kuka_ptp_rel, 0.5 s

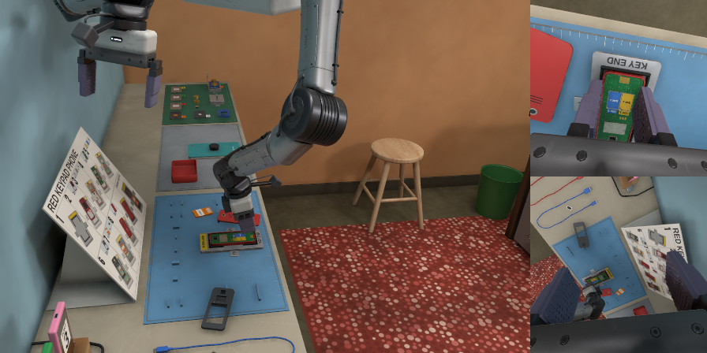R joints 73 -11 -74 70 -125 100 41, 527 168 517, 20 -3 -98, 52 -84 13, 94. L joints 35 23 -119 89 39 -60 -130, 156 134 55, -18 13 -97, 70 71 -4, 36. Torso joints 679. Base. Camera 981 804 771, -71 -53 -48, -61 80 2

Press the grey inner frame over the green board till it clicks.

R: PTP_REL {A1 -0.09, A2 -0.05, A3 -0.07, A4 -0.10, A5 -0.07, A6 -0.13, A7 -0.01}
L: PTP_REL {A1 -1.29, A2 2.89, A3 -1.59, A4 4.08, A5 -15.78, A6 2.73, A7 9.39}
SET_torso({t1 1.3})
